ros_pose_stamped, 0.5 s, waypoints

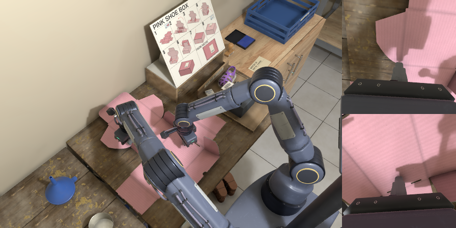R 483 -60 16, 1 -10 -99, 96 -29 4, 0. L 642 109 50, 10 1 -100, 4 -100 0, 0. Base. Camera 81 467 1124, 40 -43 -81, -73 -68 0
right_pose: {position: {x: 0.4828, y: -0.0601, z: 0.0156}, orientation: {x: 0.803, y: 0.593, z: -0.028, w: 0.042}}
right_gripper: {position: 0.0000}
left_pose: {position: {x: 0.6421, y: 0.1092, z: 0.0505}, orientation: {x: -0.999, y: -0.019, z: -0.049, w: 0.003}}
left_gripper: {position: 0.0000}
base: {forward: 0.0000, left: 0.0000, turn_left: 0.000}

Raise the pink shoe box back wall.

right_pose: {position: {x: 0.4829, y: -0.0606, z: 0.0060}, orientation: {x: 0.804, y: 0.592, z: -0.030, w: 0.043}}
left_pose: {position: {x: 0.5856, y: 0.1073, z: 0.0972}, orientation: {x: -0.991, y: -0.019, z: -0.130, w: 0.004}}
left_gripper: {position: 0.0004}
base: {forward: 0.0001, left: 0.0001, turn_left: 0.000}
